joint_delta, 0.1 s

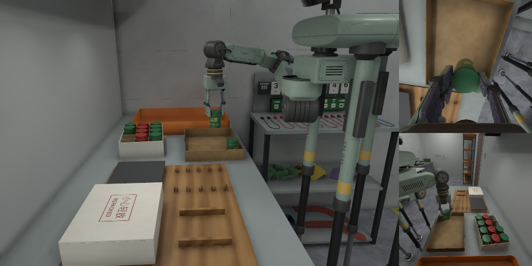R joints 101 109 -65 126 -59 98 -70, 509 -178 172, -1 1 -100, -98 -19 1, 47. Torso joints 585. Base. Camera 628 976 440, -4 -95 -30, -100 5 -1

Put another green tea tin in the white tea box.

R412504455422461497441495 B500500500
